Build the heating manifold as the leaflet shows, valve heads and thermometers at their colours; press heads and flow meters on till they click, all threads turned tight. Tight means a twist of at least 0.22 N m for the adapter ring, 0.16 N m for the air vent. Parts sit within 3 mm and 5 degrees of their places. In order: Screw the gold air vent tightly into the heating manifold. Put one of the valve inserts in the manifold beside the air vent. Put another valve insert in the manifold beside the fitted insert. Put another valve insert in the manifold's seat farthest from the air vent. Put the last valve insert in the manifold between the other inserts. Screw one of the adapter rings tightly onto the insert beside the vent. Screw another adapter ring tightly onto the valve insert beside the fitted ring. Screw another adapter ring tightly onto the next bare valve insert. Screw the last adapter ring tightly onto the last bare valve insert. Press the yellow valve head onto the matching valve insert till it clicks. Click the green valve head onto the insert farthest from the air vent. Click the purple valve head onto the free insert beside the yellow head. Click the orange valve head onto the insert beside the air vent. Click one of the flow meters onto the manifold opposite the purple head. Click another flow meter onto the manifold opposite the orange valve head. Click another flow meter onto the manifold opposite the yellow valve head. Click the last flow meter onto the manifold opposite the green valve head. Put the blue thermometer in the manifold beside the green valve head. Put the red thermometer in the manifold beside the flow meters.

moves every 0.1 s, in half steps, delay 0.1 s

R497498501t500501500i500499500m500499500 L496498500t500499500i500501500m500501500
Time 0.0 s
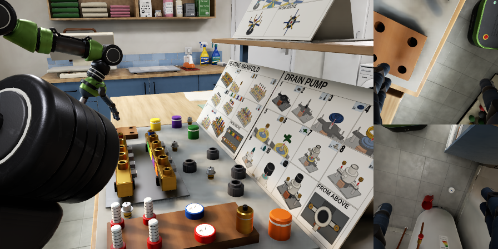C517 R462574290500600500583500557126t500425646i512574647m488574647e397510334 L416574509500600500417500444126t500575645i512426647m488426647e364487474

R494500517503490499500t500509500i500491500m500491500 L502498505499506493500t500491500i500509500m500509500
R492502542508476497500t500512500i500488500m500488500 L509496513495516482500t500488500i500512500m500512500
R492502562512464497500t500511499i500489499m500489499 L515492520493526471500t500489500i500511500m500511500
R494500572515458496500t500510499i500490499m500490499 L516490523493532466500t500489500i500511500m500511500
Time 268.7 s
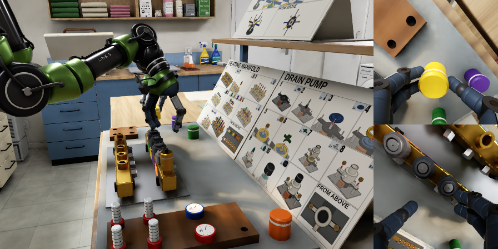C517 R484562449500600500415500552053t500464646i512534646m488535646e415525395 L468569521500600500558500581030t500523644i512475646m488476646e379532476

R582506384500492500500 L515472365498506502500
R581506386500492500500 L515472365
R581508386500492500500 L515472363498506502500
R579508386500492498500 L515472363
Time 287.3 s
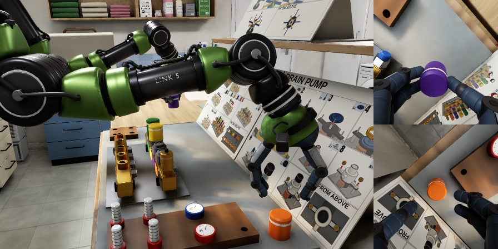C517 R542568371500600500406500533054t500464646i512535646m488535646e439520367 L485557516500600500563500578030t500523644i512475646m488476647e396527480

L487478363498504502500
L489478363498504502500
L489478363498504502500
L489478361498504502500
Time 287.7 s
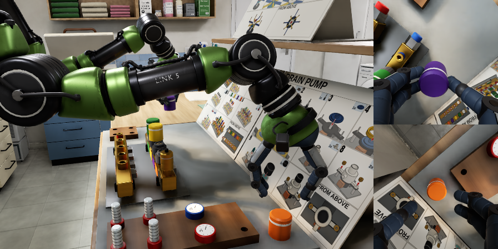C517 R542568371500600500406500533054t500464646i512535646m488535646e439520367 L484553493500600499565501576030t500523644i512475646m488476647e392529472

L487476363498504502500
L487478363498504502500
L487478363498504502500
L489478363498504502500
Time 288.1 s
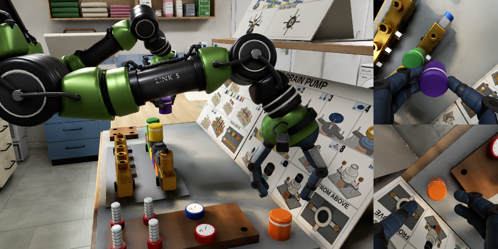C517 R542568371500600500406500533054t500464646i512535646m488535646e439520367 L482550469499600499567502575030t500523644i512475646m488476647e392529466

L489478363498504502500
L488494373498504502500
L489520389
L490546419
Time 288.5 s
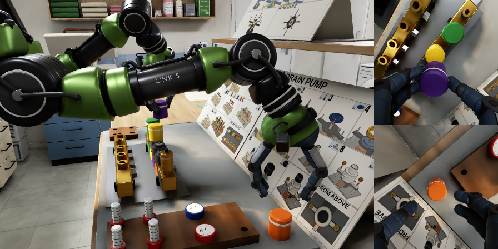C517 R542568371500600500406500533054t500464646i512535646m488535646e439520367 L480547447498600498568503573030t500523644i512475646m488476647e394528459

L494560455498502500500
L495554484
L496534498t500472488
hold
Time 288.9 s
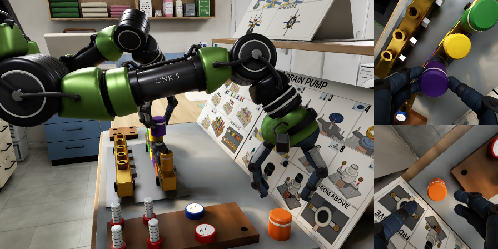C517 R542568371500600500406500533054t500464646i512535646m488535646e439520367 L480557438497600498569503572030t500523644i512475646m488476647e392528456

hold
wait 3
L498498502
L498498504
hold
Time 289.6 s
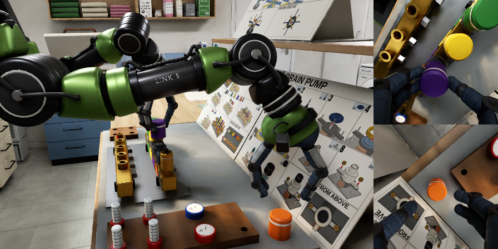C517 R542568371500600500406500533054t500464646i512535646m488535646e439520367 L480557438498600497569503572030t500523644i512475646m488476647e392528456

hold
hold
L498510502
L498522504498500500500
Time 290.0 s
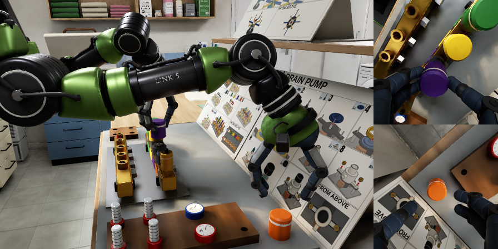C517 R542568371500600500406500533054t500464646i512535646m488535646e439520367 L480557439498600497569503572030t500523644i512475646m488476647e392528456

L498530504
L498530504
L498530502
L496530500
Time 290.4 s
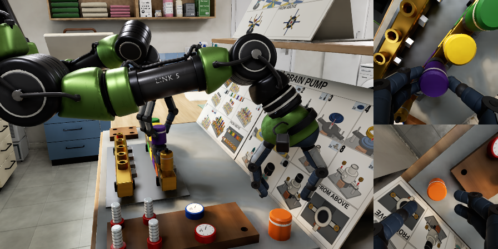C517 R542568371500600500406500533054t500464646i512535646m488535646e439520367 L480562439498600497569504572030t500523644i512475646m488476647e391529457

L498528500
L496528502
L496528502
Lt500471486i500525491m500525490
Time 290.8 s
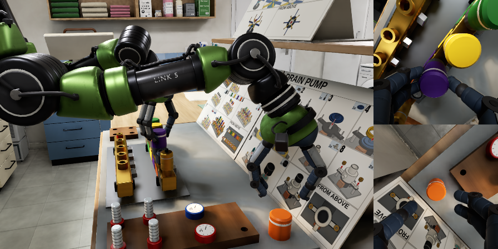C517 R541568371501600500406501533054t500464646i512535646m488535646e439520367 L480565439499600496569504572030t500523644i512475646m488476646e390529457

L498514502
L496504502
L496494502500500502500
L496488502
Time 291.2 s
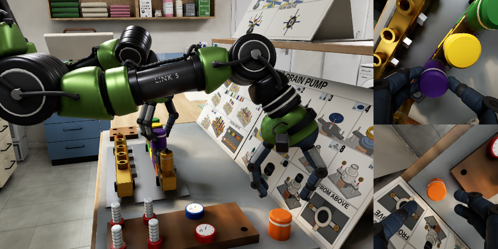C517 R542568371500600500406500533054t500464646i512535646m488535646e439520367 L480564439498600496569504572030t500522643i512475646m488476646e390529457

L496486502
hold
hold
hold
R492518501 L496490502t500485495i500513496m500513496
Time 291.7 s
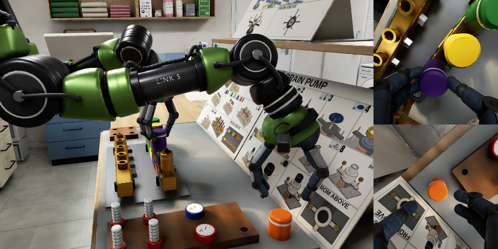C517 R542568371500600500406500533054t500464646i512535646m488535646e439520367 L480564439497600496569505572030t500523644i512475646m488476646e390529457

R492540501 L496492502t500499500i500500501m500500501
R492560501 L496494502t500501500i500498500m500499500
R494564502t500504500i500496500m500496500 L498492502t500502500i500497500m500497500
R496556502t500505500i500495500 L498478502t500503499i500497499m500497499
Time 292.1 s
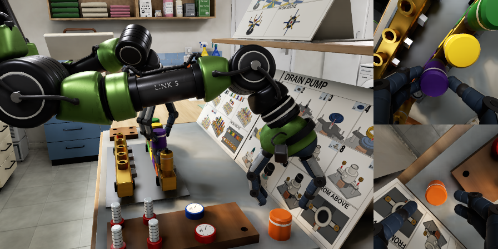C517 R541574371500600500406500533054t500464646i512535646m488535646e438520367 L480564439497600496569504572034t500525644i512473647m488474647e390529457

R496544500t500505500m500495500 L498460502t500504500i500496500m500495500
R498526500t500505500i500495500m500495500 L498450500t500505501m500496500
Rt500505500i500495500m500496500 L498452500t500504501
Rt500505500m500496500 L498466500t500503501
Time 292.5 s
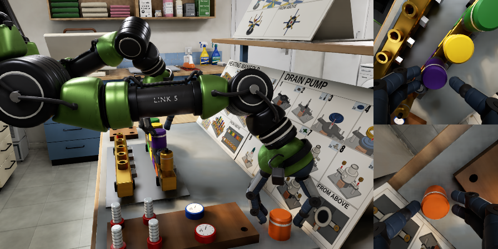C517 R541583371500600500406500533042t500470646i512529646m488529646e438520367 L480558439498600496569504572043t500530645i512470647m488469647e392528457

Rt500505500i500496500m500496500 Li500499500
Rt500505500i500496500m500496500
Rt500501500i500496500m500496500 Lt500501500
Rt500506498i500496499m500496499
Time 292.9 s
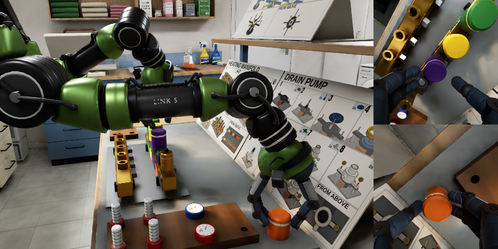C517 R541583371500600500406500533034t500474646i512525647m488526647e438520367 L480554439498600496569504572046t500532645i512469647m488469647e393528456

Rt500518493i500487496m500487496
R496482504t500529487i500479493m500479493 L491498513500498500500
R494456505t500531485i500476491m500476491 L479498536500496500500
R476436522500498500500 L463498565500492500500t500507500i500493500m500493500
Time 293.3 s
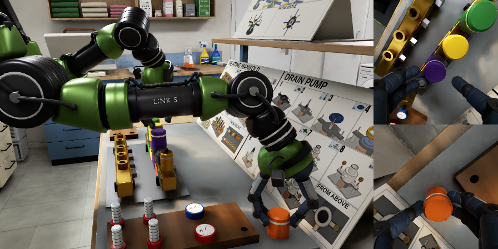C517 R541581371500600500406500533030t500478644i512524646m488525646e438521367 L479554441497600496568504573047t500533645i512469647m488469647e392529457

R446430550500496502500t500529487i500475491m500475491 L448500592500488500500
R418438576500494502500t500528487 L439498609502484498500
R402444590502492502500 L434498619502484498500
R398448594502492502500 L434498621502482498500
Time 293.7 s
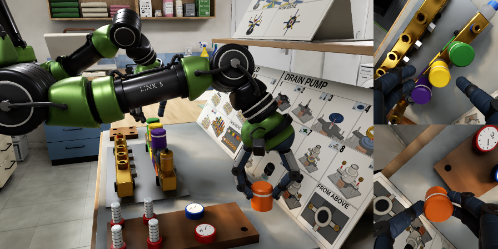C517 R532571379500600500405500531030t500478644i512524646m488525646e432524369 L472554455498600496563504577059t500539645i512462647m488463647e385531462

R398450594502492502500 L436500619502484500500
R398452594500494504500 L436500619502482500500
R398452592500494504500 L436498619502484500500
R398452594500492504500 L436498619502484500500
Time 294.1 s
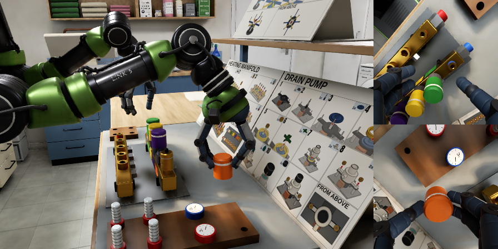C517 R515563395499600500404499527030t500478644i512524646m488525646e421528372 L461554475499600497555503583060t500539645i512462647m488462647e374534467

R398452594502492504500 L436498617504484500500
R398452594502492502500 L434498617504484500500
R398452592502492504500 L434498617504482500500
R400460590500492504500 L436500617504482500500
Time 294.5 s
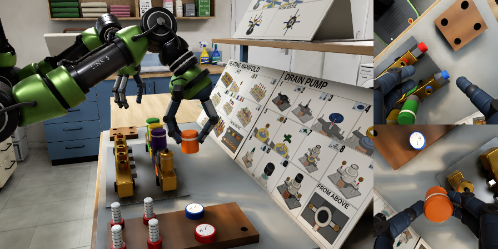C517 R496554413498600501402498522030t500478644i512524646m488525646e411531375 L449554498499600497546503589060t500539645i512462647m488462647e364535469

R405478587500492504500 L436500619504482500500
R424506570 L436500617504484498500
R452534542 L436498619504484498500
R481542516 L436498617502484500500
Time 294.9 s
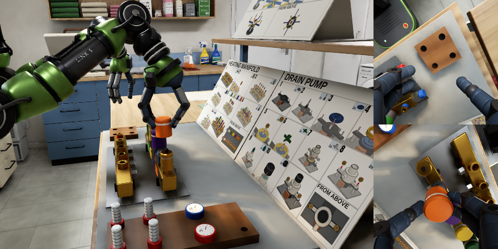C517 R484552424497600500402497519030t500478644i512524646m488525646e408531377 L440554516500600498538502592060t500539645i512462647m488462647e362535469

R494532502 L437498615502484500500
L444498602502486500500
L453498583504488500500
Rt500527488i500475490 L469498556504492500500
